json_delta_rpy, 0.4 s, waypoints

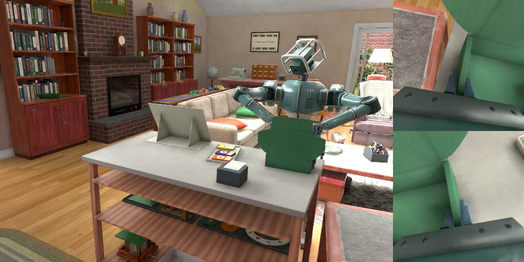R 516 -81 25, 53 1 -85, 1 -100 0, 9. L 523 149 25, 53 1 -85, 1 -100 0, 9. Base. Camera 2139 258 608, -86 -43 -26, -45 89 2

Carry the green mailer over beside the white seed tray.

{"right": {"position": {"x": 0.0, "y": 0.0, "z": 4.0}, "rotation": {"roll": -0.1, "pitch": -0.6, "yaw": 0.5}, "grip": 0.28}, "left": {"position": {"x": 0.0, "y": 0.0, "z": 6.0}, "rotation": {"roll": -0.1, "pitch": -0.7, "yaw": -0.1}, "grip": 0.28}, "base": {"forward": -0.1, "left": 0.0, "turn_left": 0.0}}
